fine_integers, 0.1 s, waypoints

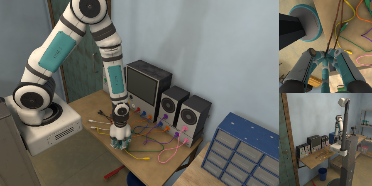R 320 -163 122, 0 0 -100, 31 -95 0, 3, tips 0 -10 144, 10 -4 143, 6 8 144, -5 7 143, -9 -4 143. Base. Camera -96 -623 853, 63 55 -55, 69 -72 7
31986,-16288,12239,31020,4871,3,280,0,-1010,14369,999,-448,14342,580,805,14357,-494,653,14338,-900,-353,14319,0,0,0

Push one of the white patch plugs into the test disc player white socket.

32647,-16940,13373,30975,5086,-15,0,0,-322,13959,-163,68,13579,-196,-205,13559,200,-295,13628,236,103,13588,-21,-13,2
